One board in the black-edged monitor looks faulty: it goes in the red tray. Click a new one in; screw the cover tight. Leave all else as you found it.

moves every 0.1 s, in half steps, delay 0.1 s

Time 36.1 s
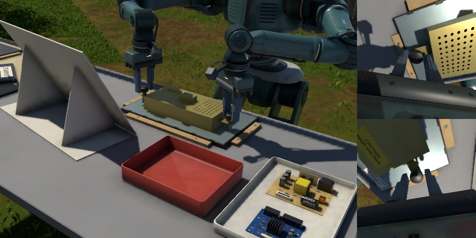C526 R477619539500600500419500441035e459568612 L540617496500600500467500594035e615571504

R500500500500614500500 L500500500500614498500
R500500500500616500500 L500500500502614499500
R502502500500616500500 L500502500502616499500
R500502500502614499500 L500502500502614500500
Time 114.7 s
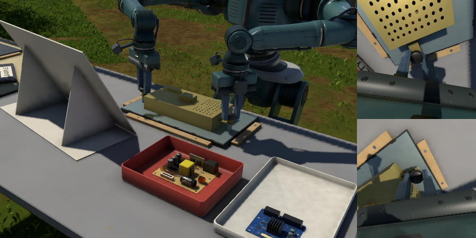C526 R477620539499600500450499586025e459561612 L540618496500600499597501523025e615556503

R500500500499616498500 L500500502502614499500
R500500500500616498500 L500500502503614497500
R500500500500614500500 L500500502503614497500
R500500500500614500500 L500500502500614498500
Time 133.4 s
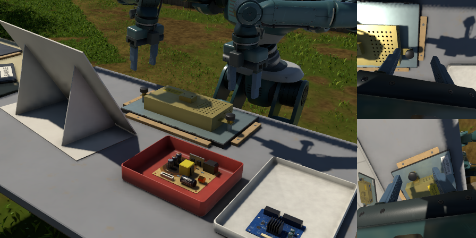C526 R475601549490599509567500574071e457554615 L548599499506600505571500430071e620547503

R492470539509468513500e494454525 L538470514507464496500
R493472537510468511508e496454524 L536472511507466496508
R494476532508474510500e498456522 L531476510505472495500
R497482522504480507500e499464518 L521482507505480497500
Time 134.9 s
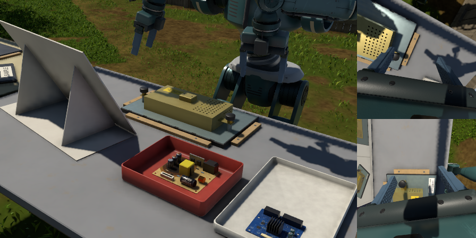C526 R473592560474596511539500592090e456540622 L559590502507599515591500460090e630544504

done
